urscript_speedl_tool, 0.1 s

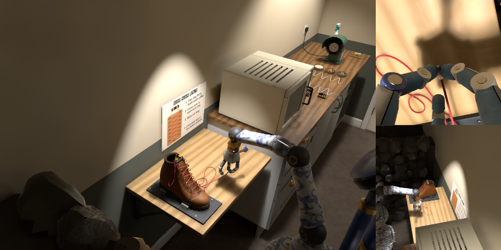R 274 1158 1360, -1 99 11, -1 11 -99, 25, tips 0 -10 147, 9 6 147, -36 21 147. Base. Camera 2038, 3 54 84, 100 -5 0

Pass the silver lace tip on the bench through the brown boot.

speedl(in_tool([0.074, -0.077, 0.070, -0.10, 0.01, -0.01]), a=5)
rq_move(216)
set_thumb([0.000, 0.000, 0.000])
set_index([0.000, 0.000, 0.000])
set_middle([0.000, 0.000, 0.000])
set_base([0.000, 0.000, 0.00])
